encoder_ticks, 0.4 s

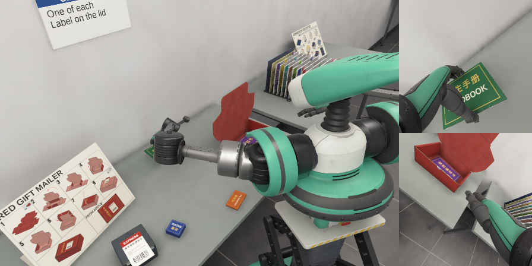R joints 106 87 -106 117 93 -51 -10, 446 -302 149, -5 -3 -100, 79 62 -6, 30, tips 55 104 74, 27 143 97, 5 154 102, -18 145 98, -40 123 85. L joints 99 60 -116 77 61 -42 65, 620 440 67, 3 -2 -100, -89 -45 -2, 96, tips 13 15 121, 21 -110 121, 4 -112 122, -12 -111 120, -28 -106 101. Torso joints 251. Base. Camera -479 521 930, 79 -19 -59, -27 -96 -6
3252,3039,841,3385,3105,1473,1936,30,55,104,74,27,143,97,5,154,102,-18,145,98,-40,123,85,3174,2733,732,2924,2739,1571,2784,96,13,15,121,21,-110,121,4,-112,122,-12,-111,120,-28,-106,101,251,0,0,2048

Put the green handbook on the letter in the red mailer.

3253,3041,842,3387,3105,1472,1937,29,55,104,74,27,143,97,5,153,102,-18,145,98,-40,122,85,3238,2880,722,3246,2600,1413,2956,96,12,4,123,21,-99,125,4,-111,122,-11,-104,122,-28,-106,101,251,0,0,2048
